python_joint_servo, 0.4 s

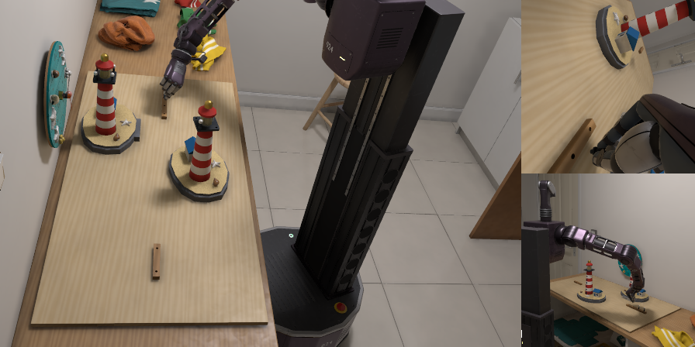R joints 47 73 -95 78 -12 24 33, 421 -389 67, 42 -14 -90, 31 95 0, 0, tips 12 32 105, 14 45 106, 5 37 55, -8 35 49, -18 34 45. Torso joints 800. Base. Camera 966 977 1032, -44 -63 -64, -88 45 17
arm.servo_j([0.821, 1.279, -1.665, 1.355, -0.202, 0.419, 0.571])
arm.gripper.move(0.000)
arm.move_thumb(0.012, 0.032, 0.105)
arm.move_index(0.014, 0.045, 0.106)
arm.move_middle(0.005, 0.037, 0.055)
arm.move_ring(-0.008, 0.035, 0.049)
arm.move_little(-0.018, 0.034, 0.045)
torso.move(0.800)
base.move(0.000, 0.000, 0.000)

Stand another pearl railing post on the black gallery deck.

arm.servo_j([1.264, 1.363, -2.071, 1.744, -0.593, 0.135, 1.088])
arm.move_thumb(0.013, 0.041, 0.102)
arm.move_index(0.015, 0.036, 0.103)
arm.move_ring(-0.009, 0.035, 0.048)
